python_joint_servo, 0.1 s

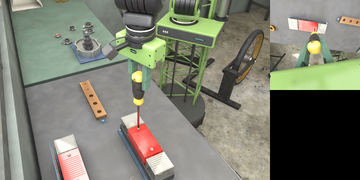R joints -10 42 72 0 66 23, 978 167 1183, 0 0 -100, -23 -97 0, 30. Torso joints 706. Base. Camera 1406 380 1566, -68 -36 -64, -47 88 0
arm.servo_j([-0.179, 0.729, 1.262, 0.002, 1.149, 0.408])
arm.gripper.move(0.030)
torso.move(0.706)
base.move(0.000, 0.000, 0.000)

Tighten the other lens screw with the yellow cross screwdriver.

arm.servo_j([-0.178, 0.730, 1.260, 0.002, 1.151, 0.057])
arm.gripper.move(0.021)
